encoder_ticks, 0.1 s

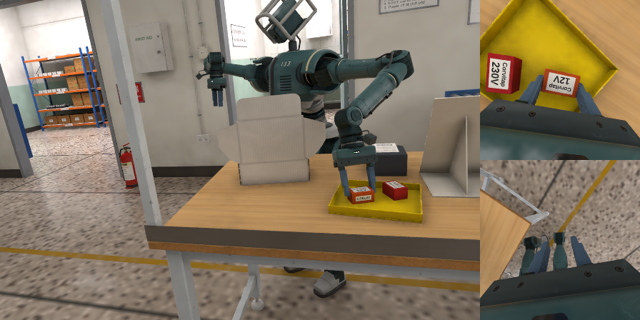R joints 114 57 -94 129 -74 92 -111, 345 -198 232, 8 1 -100, 5 -100 -1, 41. L joints 63 97 -87 92 -110 57 -111, 340 654 32, 16 34 -93, 89 -45 -1, 62. Torso joints 349. Base. Camera 1025 1264 414, -44 -85 -28, -87 49 -11
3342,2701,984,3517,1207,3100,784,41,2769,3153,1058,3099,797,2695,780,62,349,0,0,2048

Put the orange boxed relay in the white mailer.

3342,2701,984,3517,1207,3100,784,41,2769,3153,1058,3099,797,2695,780,51,349,0,0,2048
